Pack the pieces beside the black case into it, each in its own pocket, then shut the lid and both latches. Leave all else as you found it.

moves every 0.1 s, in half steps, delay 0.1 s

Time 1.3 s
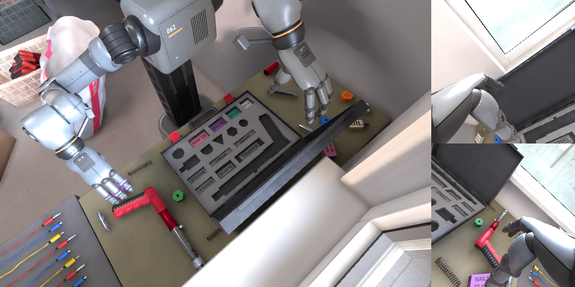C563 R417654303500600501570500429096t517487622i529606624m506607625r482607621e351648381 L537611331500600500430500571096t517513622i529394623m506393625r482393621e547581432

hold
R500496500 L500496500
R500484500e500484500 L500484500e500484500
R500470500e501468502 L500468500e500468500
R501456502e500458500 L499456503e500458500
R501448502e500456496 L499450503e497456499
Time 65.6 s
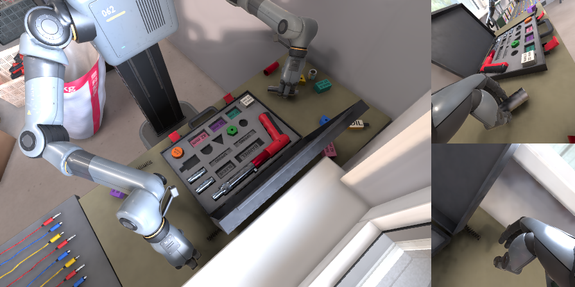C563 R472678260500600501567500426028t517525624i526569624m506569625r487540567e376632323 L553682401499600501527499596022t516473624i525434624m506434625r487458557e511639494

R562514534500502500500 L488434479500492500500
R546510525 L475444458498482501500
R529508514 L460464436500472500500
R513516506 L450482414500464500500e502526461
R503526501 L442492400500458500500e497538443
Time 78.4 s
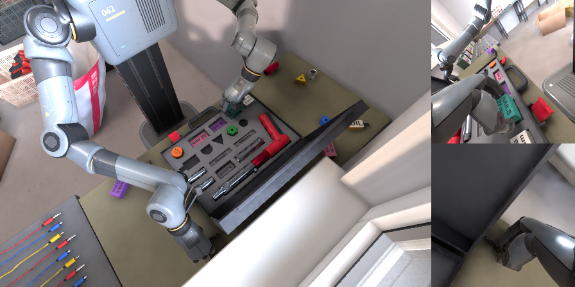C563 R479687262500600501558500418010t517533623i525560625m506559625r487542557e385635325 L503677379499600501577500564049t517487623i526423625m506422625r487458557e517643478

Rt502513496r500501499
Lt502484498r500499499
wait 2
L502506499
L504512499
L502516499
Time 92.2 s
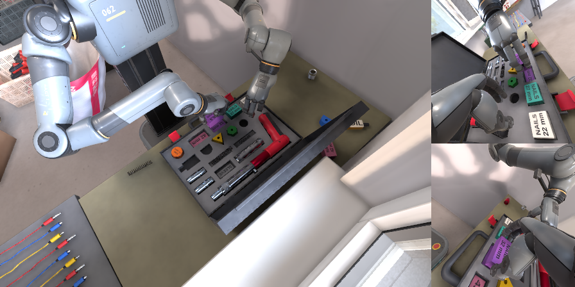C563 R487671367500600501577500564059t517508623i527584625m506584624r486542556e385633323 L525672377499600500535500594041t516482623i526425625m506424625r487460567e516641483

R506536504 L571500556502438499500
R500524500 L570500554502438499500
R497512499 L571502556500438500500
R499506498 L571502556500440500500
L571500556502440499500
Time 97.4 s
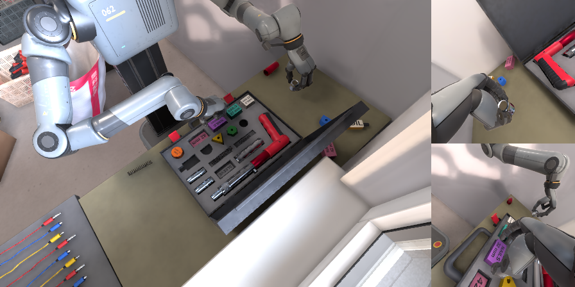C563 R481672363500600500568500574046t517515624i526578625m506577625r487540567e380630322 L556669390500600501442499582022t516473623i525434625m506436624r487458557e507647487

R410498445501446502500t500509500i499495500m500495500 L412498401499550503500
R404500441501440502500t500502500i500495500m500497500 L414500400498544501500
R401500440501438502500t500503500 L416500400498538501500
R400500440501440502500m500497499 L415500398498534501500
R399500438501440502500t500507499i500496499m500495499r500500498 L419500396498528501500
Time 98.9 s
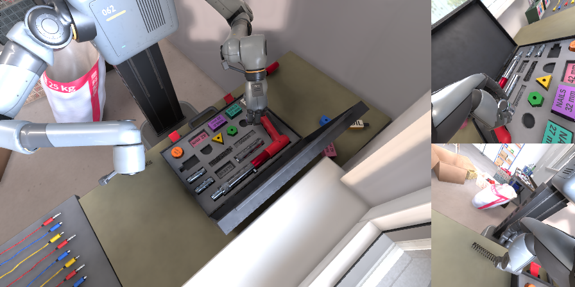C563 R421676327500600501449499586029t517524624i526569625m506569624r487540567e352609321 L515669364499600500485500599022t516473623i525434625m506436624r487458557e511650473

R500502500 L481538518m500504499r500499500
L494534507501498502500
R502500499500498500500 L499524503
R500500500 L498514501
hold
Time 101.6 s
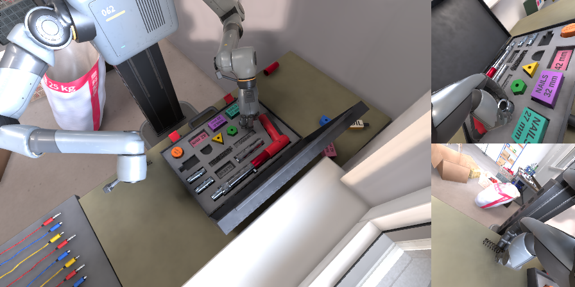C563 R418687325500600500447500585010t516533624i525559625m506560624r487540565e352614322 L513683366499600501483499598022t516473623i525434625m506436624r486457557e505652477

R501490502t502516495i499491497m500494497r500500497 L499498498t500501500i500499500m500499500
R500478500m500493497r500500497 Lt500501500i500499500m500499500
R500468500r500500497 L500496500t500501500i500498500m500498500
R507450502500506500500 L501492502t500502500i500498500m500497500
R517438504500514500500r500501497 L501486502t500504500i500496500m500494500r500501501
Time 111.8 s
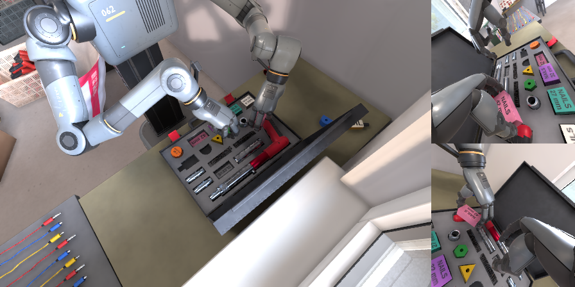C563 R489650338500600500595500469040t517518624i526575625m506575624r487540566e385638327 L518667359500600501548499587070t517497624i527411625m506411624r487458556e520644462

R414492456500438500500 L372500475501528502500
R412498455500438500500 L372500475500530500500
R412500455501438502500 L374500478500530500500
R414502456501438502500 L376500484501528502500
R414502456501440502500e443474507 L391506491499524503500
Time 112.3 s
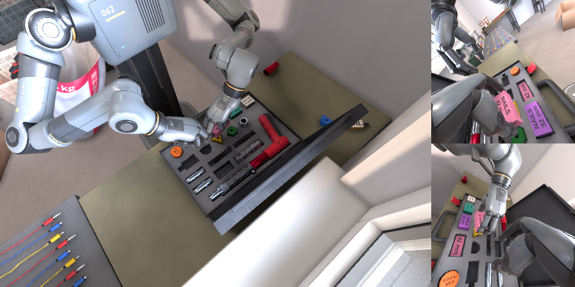C563 R466649326500600499596500527040t517518624i526575625m506575624r487540566e359629326 L483668353500600502570499571070t517497624i527411625m506411624r487458556e517647450

R416500455501440502500 L415516497498520501500
R421500458503444501500 L444532500500514500500
R432500464503452501500 L473542502501506502500
R451500474501464502500 L490536502
R470500484501478502500 L498524501
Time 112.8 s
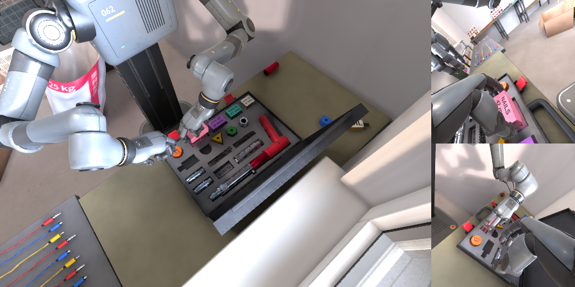C563 R447648317501600500573500568040t517518624i526575625m506575624r487540566e351624327 L470675352499600501578500563070t517497624i527411625m506411624r487458556e513650447

R486502492 L501514502
R495502498501498502500 L500506500
hold
R500500500500500500500
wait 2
L501506502500504500500
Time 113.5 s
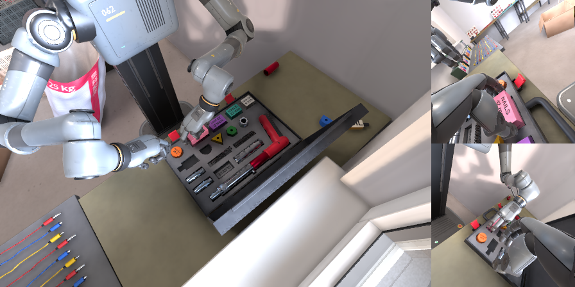C563 R445648316500600500570500571040t517518624i526575625m506575624r487540566e351624327 L470677352499600501578500563070t517497624i527411625m506411624r487458556e513651448

L503512501
L502518499500502500500
L500520500
L500518500
L500516500
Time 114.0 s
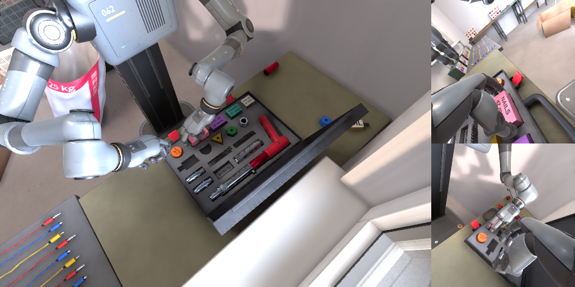C563 R445649316500600500570500571040t517518624i526575625m506575624r487540566e351624327 L470682352499600501579500561070t517497624i527411625m506411624r487458556e512651448

hold
hold
hold
Lt500493500i500504500m500504500
Lt499500500i500501500m500501500
L500498500t500501500i500499500m500499500
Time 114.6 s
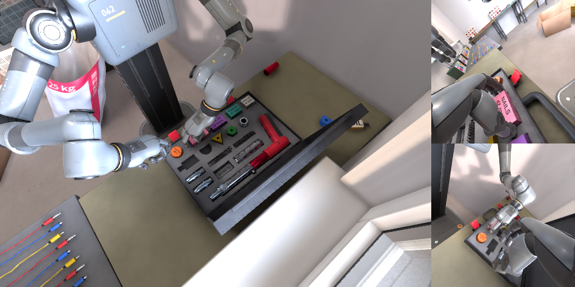C563 R445649316500600500570500571040t517518624i526575625m506575624r487540566e351624327 L470683352499600501579500561071t516498623i527411625m506410624r487458556e512651449

L500496500t500501500i500498500m500498500
L500492500t500501500i500497500m500498500
L500486500t500502500i500497500m500497500
L500478500t501504500i500496500m500495500r500501504
L503472501t501502500m500496500r500501505
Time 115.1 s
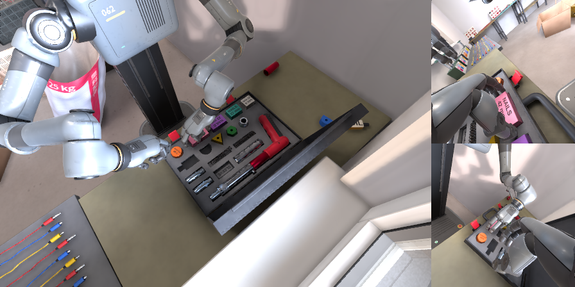C563 R445648316500600500570500571040t517518624i526575625m506575624r487540566e351624327 L470681352499600501579500561078t516501623i528407625m506407624r487458556e513651448

L514462503r500501505
L529456504497500499500t500496500i500503500m500503500r500501507e511490500
L556466506497498497500t500491500i499509500m500509500e516488513
L581486509497498497500t500487500i499512500m500512500e521484526
L602498510496496495500t500487500i499512500m500512500e524482534
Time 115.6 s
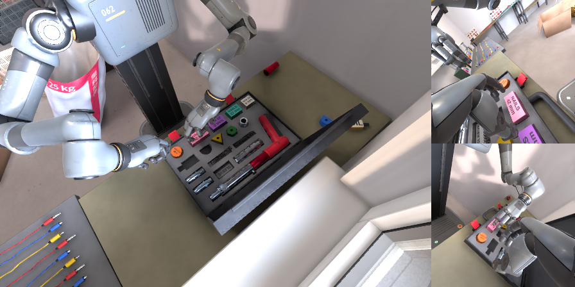C563 R445649316500600500570500571040t517518624i526575625m506575624r487540566e351624327 L479672353501600499578500562069t517496623i527411625m506410624r487460566e517647450

L618500510494496496500t500488500i499511500m500512500
L620500511494496496500t500497500i500502500m500502500
L620500511494494496500t500501500i500501500m500501500
L620500511495494493500t500498500i500502500m500503500
L621500513495496493500t500496500i500504500
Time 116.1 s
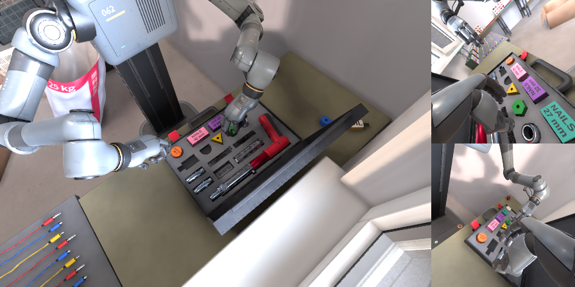C563 R445648316500600500570500571040t517518624i526575625m506575624r487540566e351624327 L511672356505600494575501566049t517486624i526421625m506420625r487460567e523641459

L618498512495496493500t500499500i500502500m500502500
L618498510493496494500t500498500i500502500m500501500
L618500512493496494500t500499500i500501500
L618500512495494493500i500500499
L620498511495494493500i500499500
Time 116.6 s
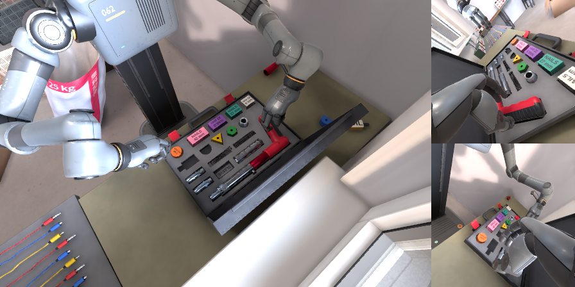C563 R445648316500600500570500571040t517518624i526575625m506575624r487540566e351624327 L544672359510599489573501568042t517483624i526425625m506424624r487460567e528635459

L620500511496496495500
L618500512495496493500
L616498511493496494500
L605500511495496493500
L587504509496496495500
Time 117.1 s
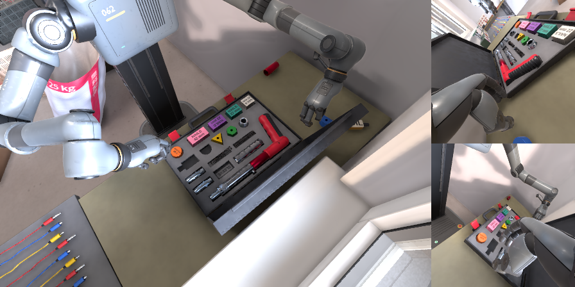C563 R445648316500600500570500571040t517518624i526575625m506575624r487540566e351624327 L577672362515598484570501571042t517483624i526424625m506424624r487460567e533627449

L562510506499496496500
L537512503499498496500
L518510502
hold
L500502500
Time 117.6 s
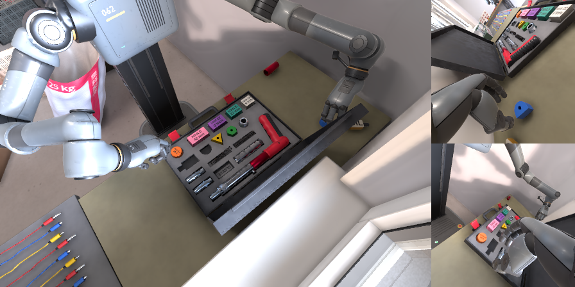C563 R445649316500600500570500571040t517518624i526575625m506575624r487540566e351624327 L590674363517597483569501572042t517483624i526424625m506424624r487460567e534624443

hold
hold
hold
L494512507
L489526511
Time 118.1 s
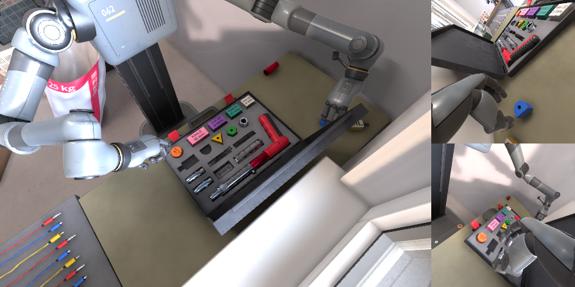C563 R445649315500600500570500571040t517518624i526575625m506575624r487540566e351624327 L589675363518597483569500572042t517483624i526424625m506424624r487460567e534624444

L491536510
L496538506t500497500i500503500m500503500
L499536503t500495500i500505500m500505500
L500526500i500505500m500505500
L500516500t500496500i500505500m500505500
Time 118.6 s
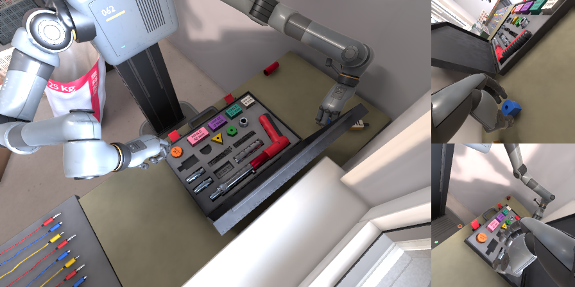C563 R445649315500600500570500571040t517518624i526575625m506575624r487540566e351624327 L588684365518597483569500572034t517479624i526428625m506429624r487460567e532628444

L500508500t500496500i500505500m500505500
Lt500496500i500505500m500505500
L500502500t500496500i500505500m500505500
Lt500501500i500501500m500505500
L498504501t500499500i500501500m500501500
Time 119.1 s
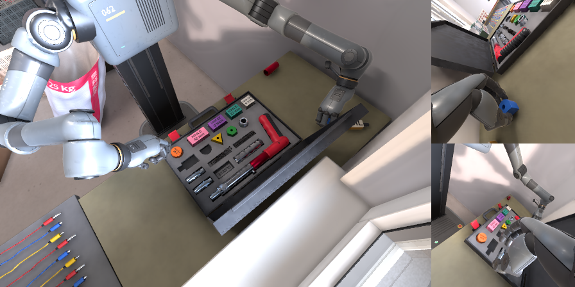C563 R445648316500600500570500571040t517518624i526575625m506575624r487540566e351624327 L588686365518597483569500572025t517476624i525433625m506436625r487460567e532628444

Lt501492498i500504499m500501499r500500499
L501502502t501486497i500506498m500503498r500500497
Lt501488497
Lt501489498i499506499m500504499r500500497
L500496500i499507499r500500497
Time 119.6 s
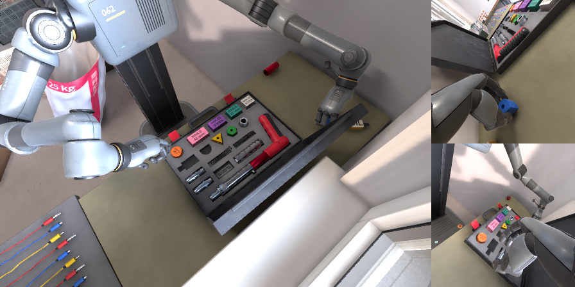C563 R445649316500600500570500571040t517518624i526575625m506575624r487540566e351624327 L588686365518597483569500572023t517474623i525433625m506436624r487460563e532628444

L500486500t501489498m500505499r500500497
L498472501m500505498r500500497
L493448498500496500500t501488497r500500497
L483430496500492500500
L460438492500484500500r500499498
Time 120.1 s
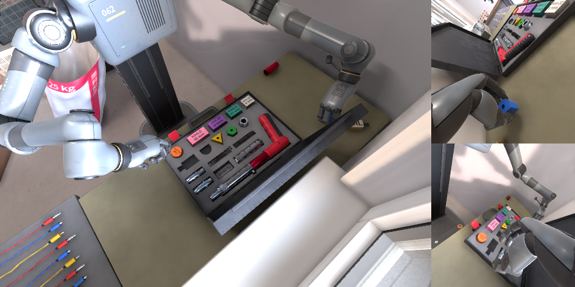C563 R445649316500600500570500571040t517518624i526575625m506575624r487540566e351624327 L586676364519597483567500574023t516474623i525434625m506436624r487460559e533627449

L434458485500476500500t502487497i499508498m500505498
L408478478500466500500t502486497m500506498r500499499
L388492473500458500500r500499499
L379500470500456500500i499509497r500499499
L376500469498456501500t502486496r500499499
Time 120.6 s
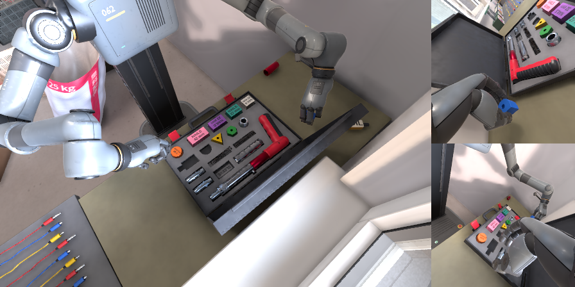C563 R445648316500600500570500571040t517518624i526575625m506575624r487540566e351624327 L561670359524597491539499592023t517474624i525434625m506436624r487458557e526637464

L376500469498454501500
L378500468498454501500
L381498469498454501500
L381498469500454500500
L381500471500454500500
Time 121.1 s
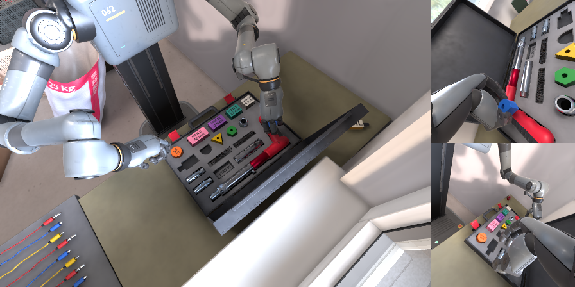C563 R445648316500600500570500571040t517518624i526575625m506575624r487540566e351624327 L528670351525597501497499600023t517474623i525434625m506436624r486458556e514650459

L383500470500454500500
L383500468500454500500
L383500468500454500500
L383500470500454500500
L388500473502458499500
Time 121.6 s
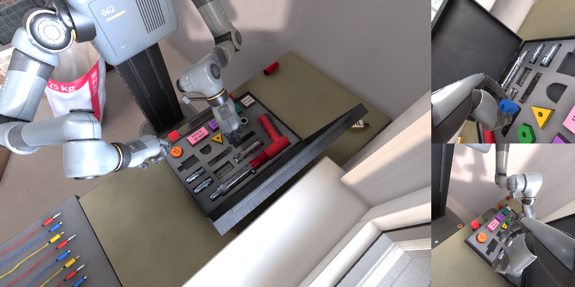C563 R445649316500600500570500571040t517518624i526575625m506575624r487540566e351624327 L495670343522597512454500589023t517474623i525434625m506436624r486457556e497658438

L408504478502464499500
L429512483500472500500
L457528489500484500500
L481538495501494502500
L496534500501498502500
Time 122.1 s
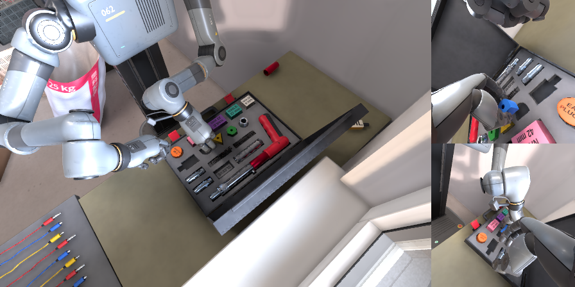C563 R445649315500600500570500571040t517518624i526575625m506575624r487540566e351624327 L478675339520596518436499577023t517474623i525434625m506436624r486458556e485659428

L498522501
L500512500
L500506500
hold
hold
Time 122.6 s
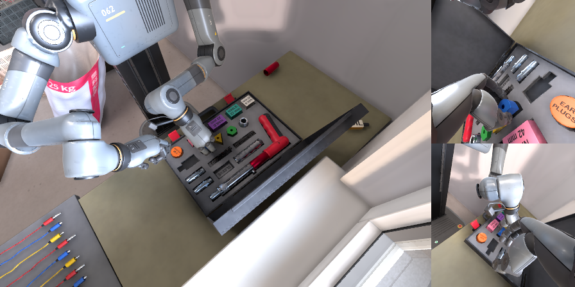C563 R445649316500600500570500571040t517518624i526575625m506575624r487540566e351624327 L478678339519596518436499577023t517474623i525434625m506436624r486458556e484659429

hold
L500504500498500501500
L500508500498498501500
L500514500497498499500
L500516500
L500516500
